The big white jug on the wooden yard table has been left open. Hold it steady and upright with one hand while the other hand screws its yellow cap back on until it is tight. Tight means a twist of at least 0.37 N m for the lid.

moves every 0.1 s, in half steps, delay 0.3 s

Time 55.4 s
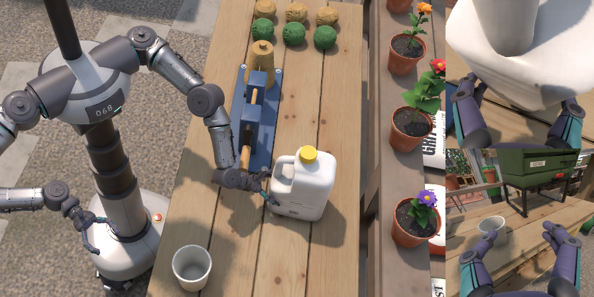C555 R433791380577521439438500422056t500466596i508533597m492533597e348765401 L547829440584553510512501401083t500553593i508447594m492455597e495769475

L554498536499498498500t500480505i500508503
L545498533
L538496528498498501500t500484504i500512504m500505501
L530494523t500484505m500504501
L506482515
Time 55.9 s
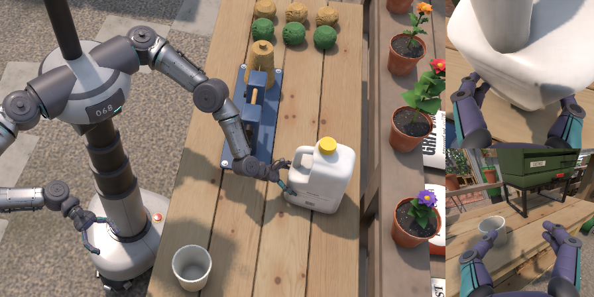C555 R433791380577521439438500422056t500466596i508533597m492533597e348765401 L559829448584553508508501400083t500552593i508449594m492458597e498771480

L484462509
L475438505498500501500
L476424503499508502500t500496501i500499499m500495499
L487424504499516504500
L496432507499522504500i500497499
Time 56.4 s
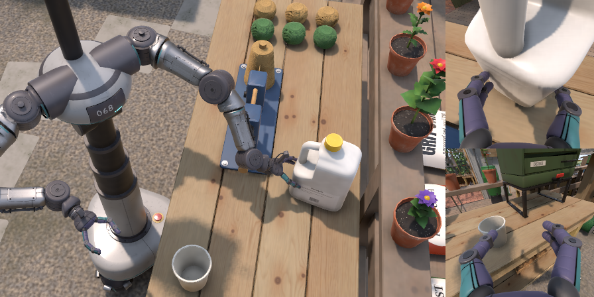C555 R434791380577521439438500422056t500466596i508533597m492533597e348765401 L558821450584554507507501400072t500544596i508459598m492462598e502761484

L505450509501526504500m500498499
L509468510501528502500
L507478510499528502500t500501500
L507482508501524502500
L506484507500516500500
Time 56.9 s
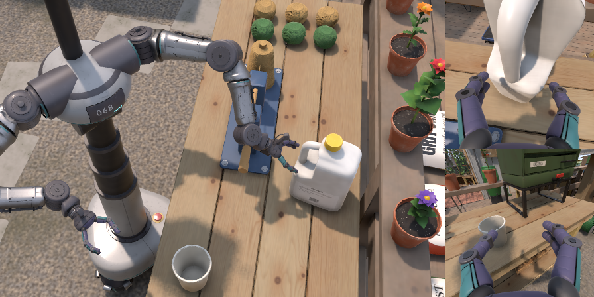C555 R434791380577521439438500422056t500466596i508533597m492533597e348765401 L558806452582557489486501401075t500543596i508457597m492457597e506746497

L504490505500512500500
hold
L501498502
L500498500
hold
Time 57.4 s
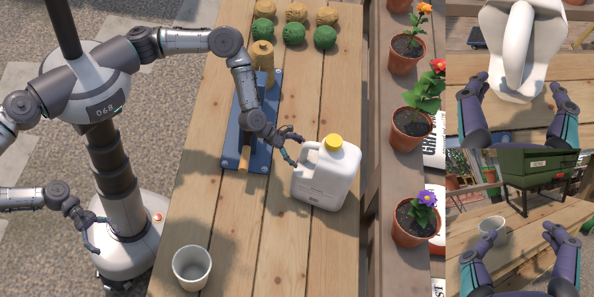C555 R434791380577521439438500422056t500466596i508533597m492533597e348765401 L559803453578558477471501404076t500544596i508457597m492457597e507744503

L502500499t500498500i500502500m500502500
L507506502t500495500i500505500m500505500
L513514502m500505500
L517518501498500501500t500496500i500505500m500505500
L517518501i500505500m500505500
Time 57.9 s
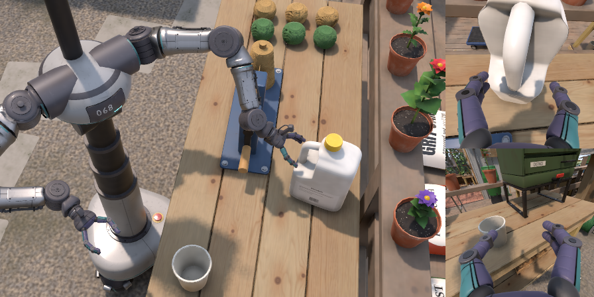C555 R434791380577521439438500422056t500466596i508533597m492533597e348765401 L560803454579557477472501404073t500542596i508459597m492459597e507744503

L515516502t500498500i500505500m500505500
L513514500t500498500i500505500m500505500
L506510500t500497500i500505500m500505500
Lt500497500i500505500m500505500
Lt500497500i500505500m500505500
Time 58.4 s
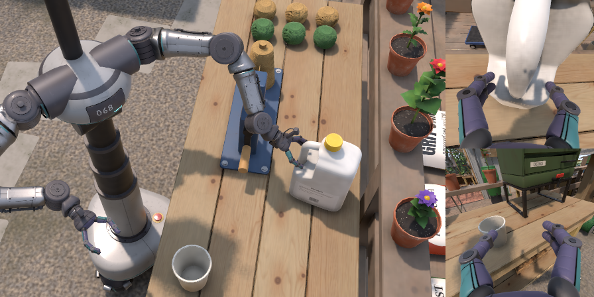C555 R434791380577521439438500422056t500466596i508533597m492533597e348765401 L564808454578557477472500404061t500538596i508466597m492466597e507748501

Lt500496500i500505500m500505500
L501498502t500496500i500505500m500505500
Lt500496500i500505500m500505500
L500500500t500496500i500505500m500505500
Lt500496500i500505500m500505500
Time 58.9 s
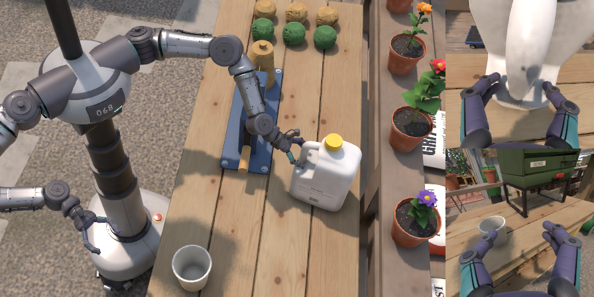C555 R434791380577521439438500422056t500466596i508533597m492533597e348765401 L564808454578557477472500404049t500533596i508473597m492473597e507749501

Lt500496500i500505500m500505500
Lt500496500i500505500m500505500
Lt500496500i500505500m500505500
Lt500495500i500505500m500505500
Lt500495500i500505500m500505500
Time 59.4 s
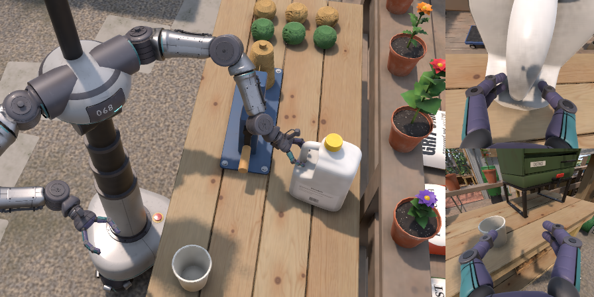C555 R434791380577521439438500422056t500466596i508533597m492533597e348765401 L564808454578557477472500404037t500528596i508479597m492479597e507749501

Lt500495500i500505500m500505500
Lt500494500i500505500m500501500
Lt500494500i500505500m500499500
Lt500494500i500505500m500499500
Lt500494500i500501500
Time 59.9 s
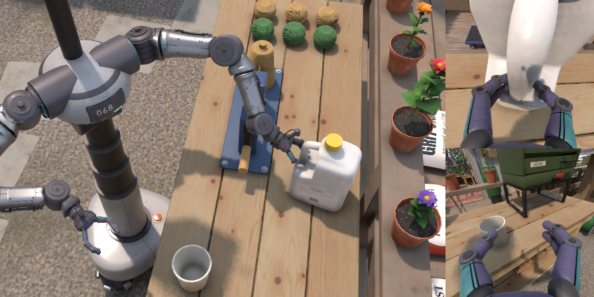C555 R434791380577521439438500422056t500466596i508533597m492533597e348765401 L564808454578557477472500404025t500521597i508486597m492483597e507749501

Lt500494500
Lt500494498i500506498m500505499
L501498502t500486493i500515494m500513496
L505494509500504500500t500478487i500522489m500520492
L507488517500508500500t500475485i500522488m500521491
L512486528500512500500t500472483
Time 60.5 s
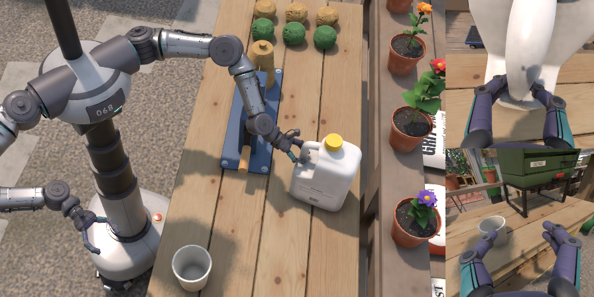C555 R434791380577521439438500422056t500466596i508533597m492533597e348765401 L564808454578558477471500404018t500515596i508487597m492484597e507749501

L520486534499516498500t500472482i500517491
L524490539499518498500i500510495
L527496542500520500500t500481488i500509496m500516492
L533498540500520500500t500486492i500508497m500511495
L535500540500520500500
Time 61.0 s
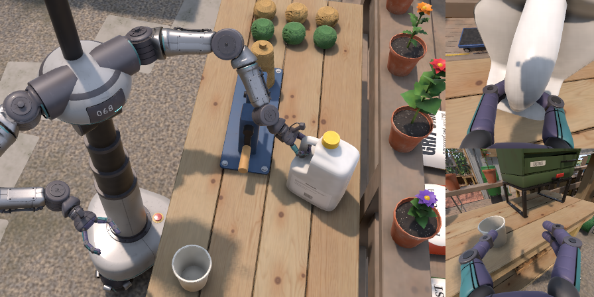C555 R434791380577521439438500422056t500466596i508533597m492533597e348765401 L569807459575558467459500409000t500502590i508503590m492496593e508748508

L537498539500518500500i500508497
L537500535498518501500t500488492i500508496m500508496
L526500524498512501500t500488492i500509495m500510495
Lt500488492
L506500505t500488493i500508496m500509496
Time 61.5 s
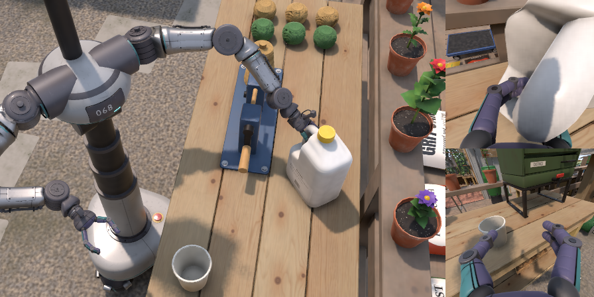C555 R434791380577521439438500421056t500466596i508533597m492533597e348765401 L577806468568557454444500417000t500497589i508507591m492500592e509752513

Lt500492495i500506497m500505498
Lt500496500i500503501m500502501
L501500502t500502504i500499503m500498503
Lt500505505i500497504m500495504
Lt500504503
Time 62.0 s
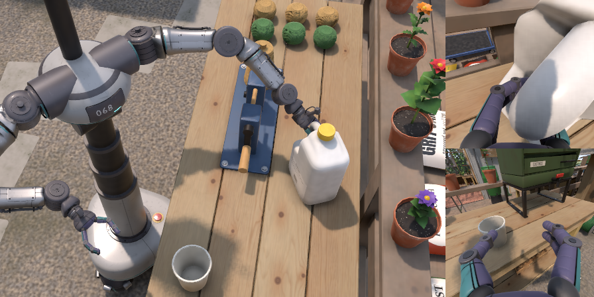C555 R434791380577521439438500422056t500466596i508533597m492533597e348765401 L578806469567557453442500418000t500495590i508508592m492503592e509753513

hold
hold
hold
hold
hold
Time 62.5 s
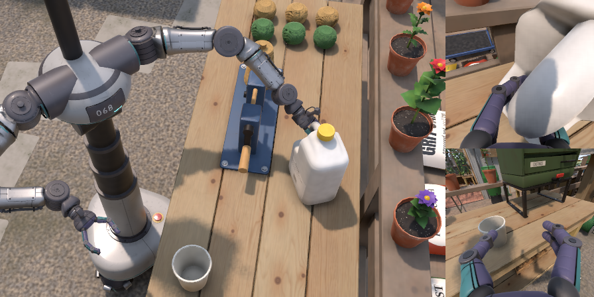C555 R434791380577521439438500422056t500466596i508533597m492533597e348765401 L578806469567558453442499418000t500497593i508505595m492501594e509753513

hold
hold
hold
hold
hold
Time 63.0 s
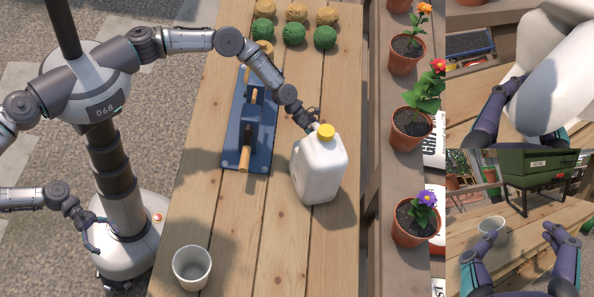C555 R434791380577521439438500422056t500466596i508533597m492533597e348765401 L578806469567558453442499418000t500497593i508505595m492501594e509753513

hold
hold
Lm500496502
hold
L497500505t500506502i500495502m500492503
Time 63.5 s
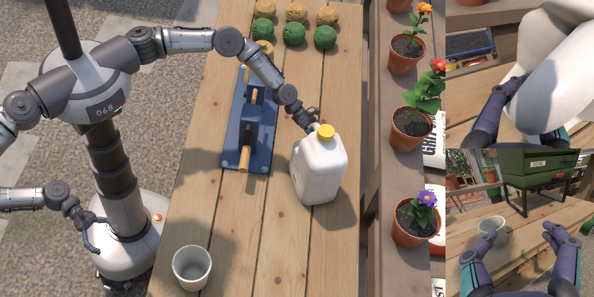C555 R434791380577521439438500422056t500466596i508533597m492533597e348765401 L578806469567558453443499418000t500497593i508505595m492502594e509753513

L493500506499502498500t500516503i500484503m500483504
L492500507t500523503i500476503m500478504
L490502507500504500500t500524503i500472503m500476503
L491500505t500521501m500484500
L494500502t500511500i500488499
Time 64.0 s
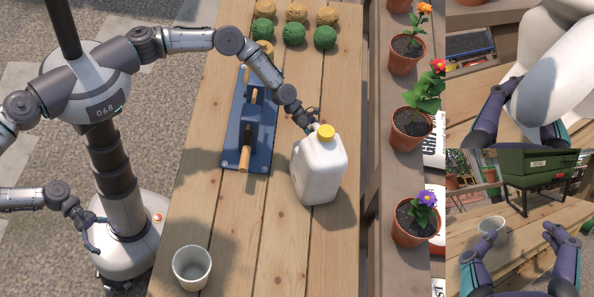C555 R434791380577521439438500422056t500466596i508533597m492533597e348765401 L577807469567557452442500419000t500506594i508499596m492491597e508753515

L496500501t500505500i500494499
L496500501t500501500m500499499
L497500503t500499500
hold
L498500501500502500500
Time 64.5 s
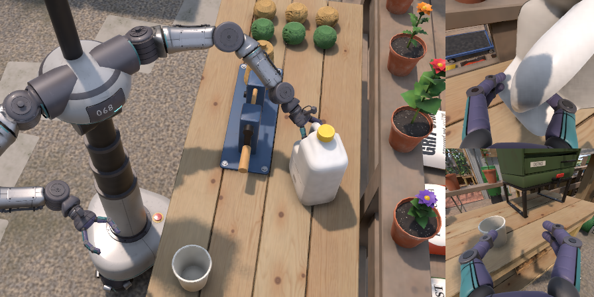C555 R434791380577521439438500422056t500466596i508533597m492533597e348765401 L575807470566557451441500419039t500526596i508477597m492475597e508753517

L496500501
hold
L496500501
L495502504
L493502506500502500500
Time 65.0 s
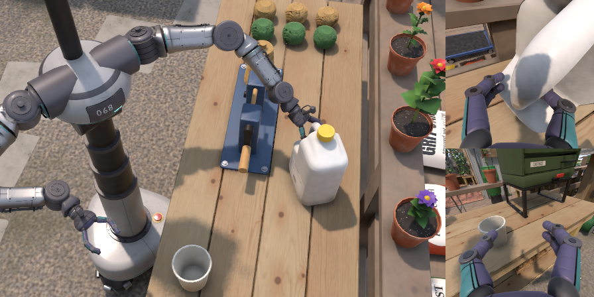C555 R434791380577521439438500422056t500466596i508533597m492533597e348765401 L575807471565557451440500420038t500525596i508476597m492476597e508753518

L490502507
L488502508500504500500
L490502507
L490502507500502500500
hold
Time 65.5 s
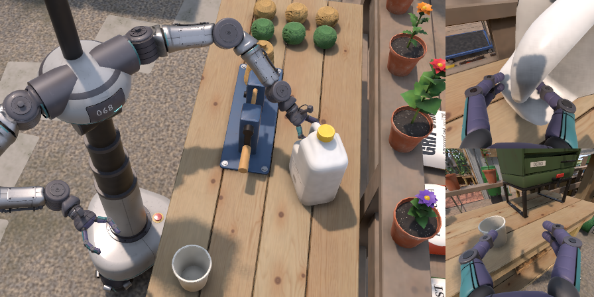C555 R434791380577521439438500422056t500466596i508533597m492533597e348765401 L573808472565557450439500421038t500525596i508476597m492476597e508753522

L497500503
hold
L500500500
hold
Li500501499m500501500
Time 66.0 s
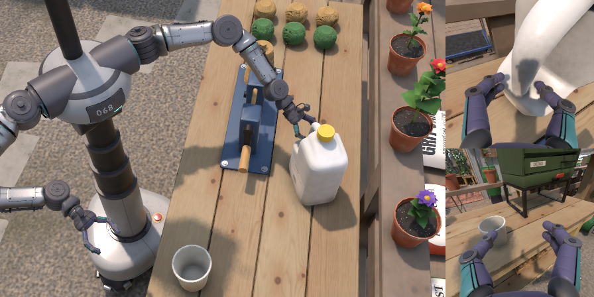C555 R434791380577521439438500422056t500466596i508533597m492533597e348765401 L571808473564557449438500422038t500525596i508476597m492476597e507753524

L499500498t500496500i500505499m500504500
L501500496t500495500m500505500
Li500505500m500505500
Lt500495500i500505500m500505500
Lt500495500i500504500m500505500
Li500504500m500505500
Lt500495500i500504500m500505500
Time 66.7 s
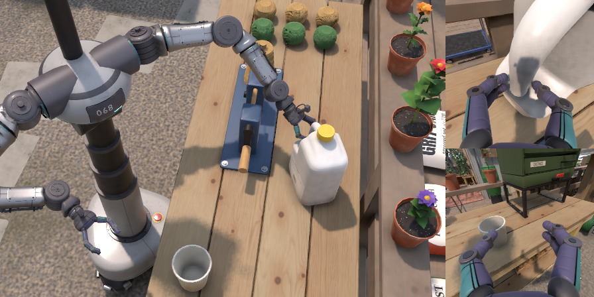C555 R434791380577521439438500422056t500466596i508533597m492533597e348765401 L571808472564557449438500422028t500520596i508481596m492481597e507753523

Lt500501500i500504500m500505500
Lt500498500i500501500m500502500
Lt500487495i500509497m500510497
L506498500t500476488i500516493m500517492
L517498501501498498500t500472483i500521490m500521489
L529494506501496498500t500473484i500519491m500520490
L538490508500494500500t500473484
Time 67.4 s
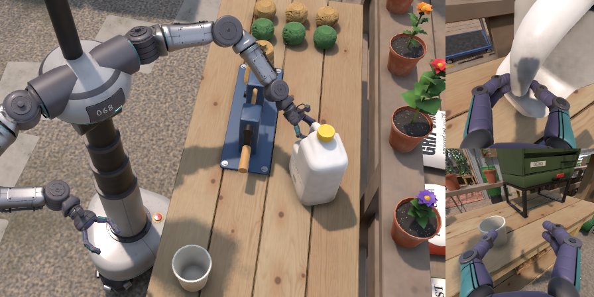C555 R434791380577521439438500422056t500466596i508533597m492533597e348765401 L571808472564557449438500422020t500517596i508486596m492486597e507753523

L539488511498492501500t500474485i500520491m500521490
L538486514498492499500t500475486i500521490m500523489
L533486521499492498500t500476487m500524488
L532488530499492498500
L526488538499490498500
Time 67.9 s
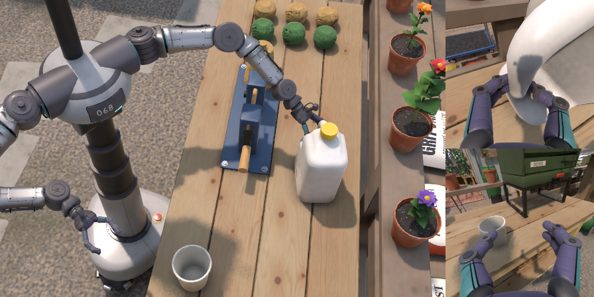C555 R434791380577521439438499422056t500466596i508533597m492533597e348765401 L579808474566558452441500420018t500514595i508486597m492485597e508755517

L519490544499490498500t500473485i500517491m500521489
R499498502 L510492549499496498500i500515492m500519491
L500492554499502498500m500516492
L491492553499508498500
L481492547498514499500
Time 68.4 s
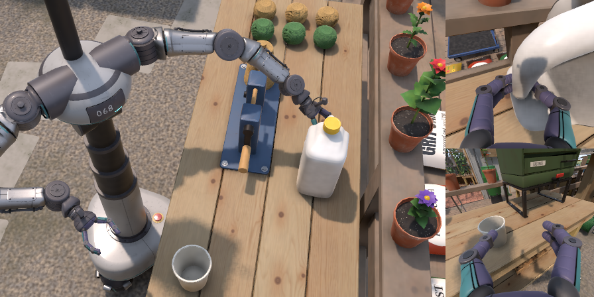C555 R434791379577521439438500422056t500466596i508533597m492533597e348765401 L585807481568558455444500417018t500519596i508490596m492489596e508757516

L472494538500518500500t500469483m500513494
L465496531500520500500t500469481
L461498522500520500500t500472483i500520489m500513494
L462502507500520500500t500491496i500513494m500509496
L461504495500520500500t500497502m500509496
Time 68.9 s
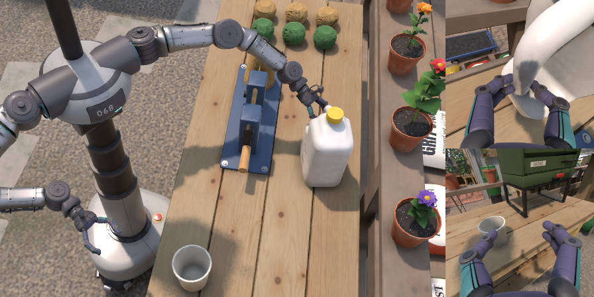C555 R434791380577521439438500421056t500466596i508533597m492533597e348765401 L580807491562558447435500424005t500509593i508490596m492496593e506756529

R500500500 L464504492500516500500t500516512i500491506m500493505
L480502496500510500500t500512510i500494505m500495505
L494502502t500508508i500497504m500497504
Lt500505506i500500502m500500502
Lt500502504i500499501m500499501
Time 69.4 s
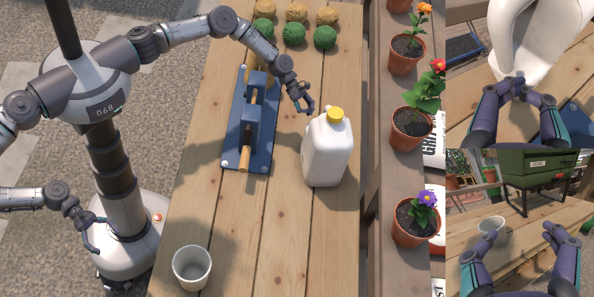C555 R434791380577521439438500422056t500466596i508533597m492533597e348765401 L571807492552557437423500436000t500496589i508499594m492499594e503755536

Lt500500501i500501499m500501499
L502500501500494500500t500505502i500497500m500497500
L507498502500488500500t500517503i500488500m500488500
L509498502500484500500t500522503i500483500m500483500
L511500501500482500500t500523502i500483500m500482500
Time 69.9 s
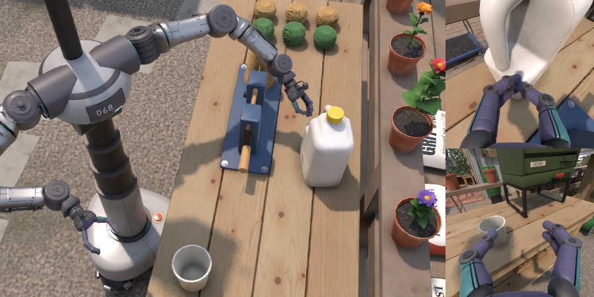C555 R434791380577521439438500422056t500466596i508533597m492533597e348765401 L570808492552558437423500436000t500498593i508496597m492497597e503755537

L511498501500482500500
L509498502500484500500
L509498502500484500500
L509500502500484500500
L509500502500484500500
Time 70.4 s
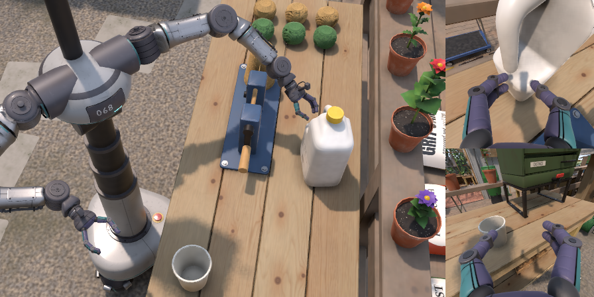C555 R434791380577521439438500422056t500466596i508533597m492533597e348765401 L573807493561558446434500425033t500522596i508478597m492478597e503754535

L508500500500486500500
L508498498
L506500498
L509500495
L512500492
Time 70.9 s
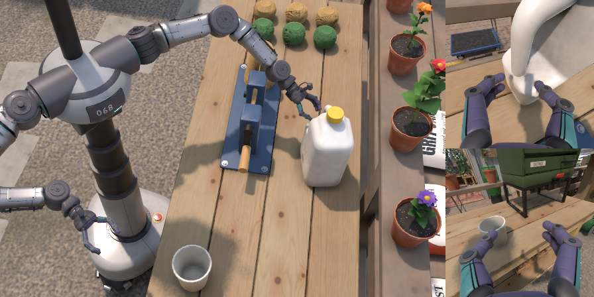C555 R434791380577521439438500422056t500466596i508533597m492533597e348765401 L576807493568558455444500417036t500524596i508477597m492477597e504753533

L519500488
L525500484
L526502482
L526502482
L521502486
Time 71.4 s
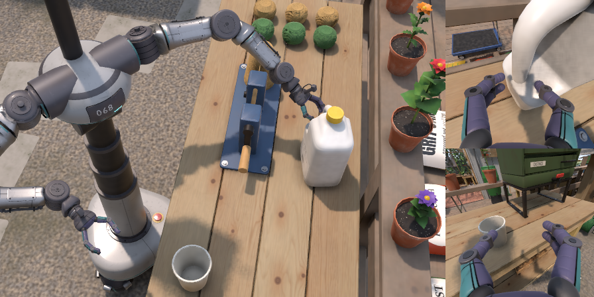C555 R434791380577521439438500422056t500466596i508533597m492533597e348765401 L580807491568558455444500417036t500524596i508477597m492477597e506755527

L516500489
hold
hold
hold
L500500500
